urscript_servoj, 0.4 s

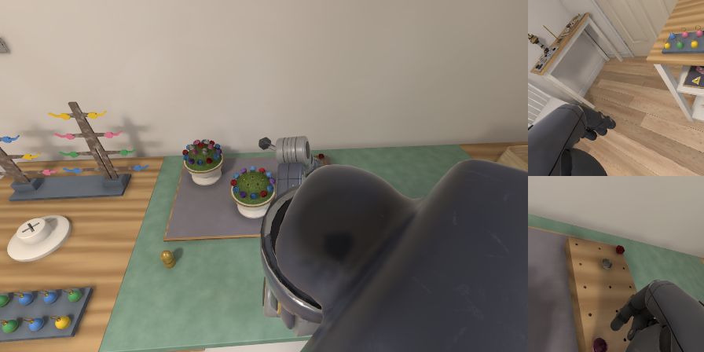R joints 52 23 11 100 -24 -89 27, 247 -622 75, 0 0 -100, -12 -99 0, 17, tips 15 25 124, 16 69 125, 6 44 75, -10 40 66, -22 39 59. L joints 83 72 -46 100 73 -98 3, 422 442 294, 0 0 -100, -100 0 0, 96, tips 15 12 123, 21 -106 124, 4 -106 125, -13 -107 122, -28 -104 102. Torso joints 531. Base. Head -60 43. Camera 73 -72 638, 36 -63 -68, -87 -50 0
servoj([0.9120, 0.3952, 0.1891, 1.7384, -0.4128, -1.5544, 0.4713]) # right
rq_move(211) # right
set_thumb([0.015, 0.025, 0.124]) # right
set_index([0.016, 0.069, 0.125]) # right
set_middle([0.006, 0.044, 0.075]) # right
set_ring([-0.010, 0.040, 0.066]) # right
set_little([-0.022, 0.039, 0.059]) # right
servoj([1.4477, 1.2586, -0.8008, 1.7500, 1.2696, -1.7113, 0.0476]) # left
rq_move(0) # left
set_thumb([0.015, 0.012, 0.123]) # left
set_index([0.021, -0.106, 0.124]) # left
set_middle([0.004, -0.106, 0.125]) # left
set_ring([-0.013, -0.107, 0.122]) # left
set_little([-0.028, -0.104, 0.102]) # left
set_torso([0.531])
set_base([0.000, 0.000, 0.0000])
set_head([-1.0506, 0.7513])

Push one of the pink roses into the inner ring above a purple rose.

servoj([0.9100, 0.3845, 0.1894, 1.7326, -0.4144, -1.5372, 0.4805]) # right
rq_move(212) # right
set_index([0.015, 0.068, 0.125]) # right
set_middle([0.006, 0.044, 0.074]) # right
set_little([-0.021, 0.039, 0.059]) # right
set_base([0.000, 0.000, -0.0001])
set_head([-1.0477, 0.7514])
